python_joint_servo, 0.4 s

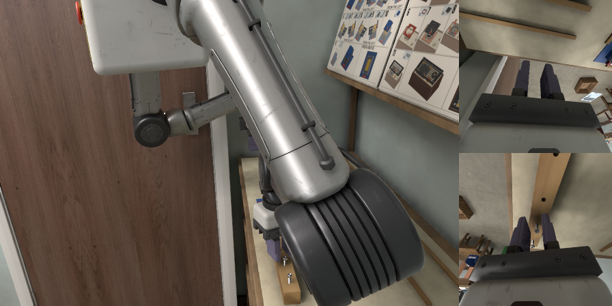R joints 11 45 -74 124 22 -83 -18, 198 -172 63, 0 0 -100, 100 5 0, 22. L joints -7 14 -1 116 15 -108 -11, 343 292 117, 0 0 -100, -31 -95 0, 22. Torso joints 526. Base. Camera -71 -700 489, 29 89 -34, 94 -33 -5
right.servo_j([0.196, 0.781, -1.291, 2.161, 0.393, -1.455, -0.315])
right.gripper.move(0.022)
left.servo_j([-0.126, 0.249, -0.019, 2.025, 0.255, -1.879, -0.185])
left.gripper.move(0.022)
torso.move(0.526)
base.move(0.000, 0.000, 0.000)

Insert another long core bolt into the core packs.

right.gripper.move(0.007)
